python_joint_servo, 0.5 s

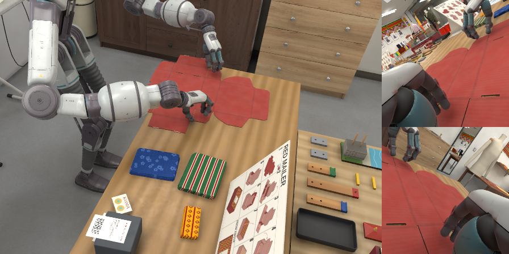R joints 27 46 -28 107 67 -44 -29, 618 -193 29, 17 20 -97, 61 74 26, 42, tips 22 28 153, 30 89 155, 6 90 154. L joints 18 36 -12 109 64 -55 -36, 597 202 30, 17 -20 -96, -62 74 -27, 44, tips 21 -25 153, 30 -90 154, 6 -90 154. Torso joints 524. Base. Camera 824 -1409 1050, -14 73 -66, 96 25 8
right.servo_j([0.472, 0.798, -0.485, 1.859, 1.170, -0.766, -0.498])
right.gripper.move(0.042)
right.move_thumb(0.022, 0.028, 0.153)
right.move_index(0.030, 0.089, 0.155)
right.move_middle(0.006, 0.090, 0.154)
left.servo_j([0.315, 0.620, -0.212, 1.904, 1.111, -0.960, -0.626])
left.gripper.move(0.044)
left.move_thumb(0.021, -0.025, 0.153)
left.move_index(0.030, -0.090, 0.154)
left.move_middle(0.006, -0.090, 0.154)
torso.move(0.524)
base.move(0.000, 0.000, 0.000)

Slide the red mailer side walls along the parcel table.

right.servo_j([0.329, 0.877, -0.445, 1.988, 1.140, -0.705, -0.446])
right.gripper.move(0.046)
right.move_thumb(0.023, 0.023, 0.154)
right.move_index(0.030, 0.090, 0.155)
left.servo_j([0.219, 0.645, -0.189, 1.992, 1.094, -0.935, -0.598])
left.gripper.move(0.048)
left.move_thumb(0.022, -0.023, 0.154)
